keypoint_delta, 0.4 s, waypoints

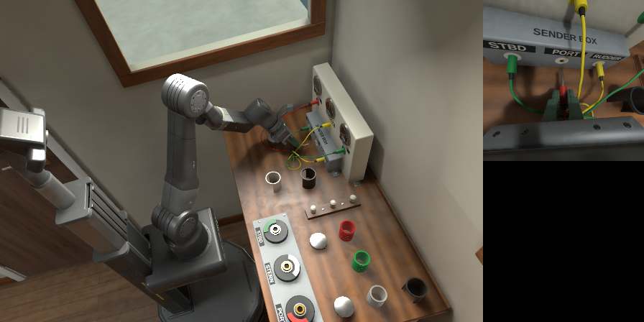R 64 1024 838, 61 78 -15, 20 -34 -92, 12. Camera 1940, -12 79 60, 99 16 0

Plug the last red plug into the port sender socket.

R506501499502495489497503511
